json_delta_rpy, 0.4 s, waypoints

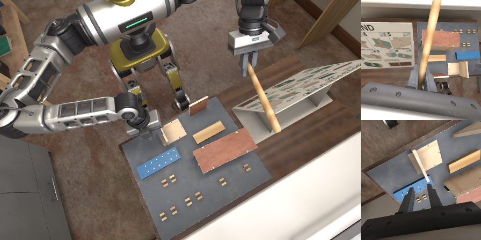R 414 -119 149, 21 11 -97, 20 97 15, 31. L 424 225 314, 41 -10 -91, -25 -97 -1, 12. Base. Camera 638 -89 806, -33 11 -94, 47 88 -6

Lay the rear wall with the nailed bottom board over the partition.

{"right": {"position": {"x": 19.2, "y": 16.2, "z": -5.1}, "rotation": {"roll": 15.3, "pitch": 20.2, "yaw": -11.6}}, "left": {"position": {"x": -0.3, "y": -0.2, "z": 1.1}, "grip": 0.00}}
